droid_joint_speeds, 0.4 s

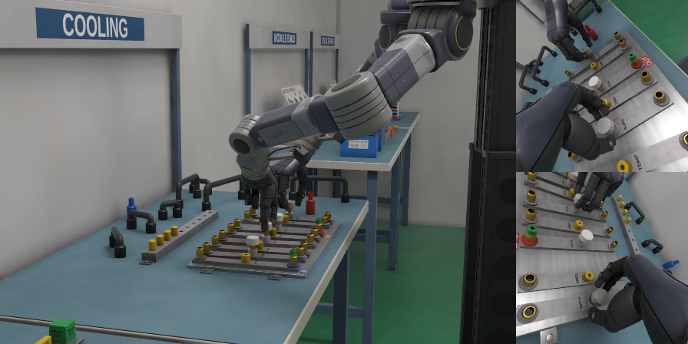R joints 71 61 -127 115 28 -40 31, 363 -128 57, 0 -1 -100, 77 64 -1, 31, tips 15 24 124, 24 69 125, 6 70 125, -10 41 64, -22 40 58. L joints 46 65 -106 84 101 -55 -69, 419 95 60, 0 1 -100, 14 99 1, 31, tips 15 -23 125, 24 -70 125, 7 -70 125, -10 -41 64, -22 -39 58. Torso joints 670. Base. Camera 379 1584 440, 4 -98 -18, -100 -4 0

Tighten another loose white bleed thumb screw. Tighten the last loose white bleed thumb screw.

[-0.46, 0.60, -0.18, -0.19, 0.78, 0.71, -0.58, 0.68, 0.000, 0.000, 0.000, 0.000, 0.000, 0.000, 0.000, 0.000, 0.000, 0.000, -0.001, 0.004, 0.000, 0.000, 0.000, 0.20, 0.04, -0.20, 0.31, -0.41, 0.48, 0.86, 0.68, 0.000, 0.000, 0.000, 0.000, 0.000, 0.000, 0.000, 0.000, 0.000, 0.000, 0.002, 0.005, 0.000, 0.000, 0.000, 0.001, 0.000, 0.000, 0.000]
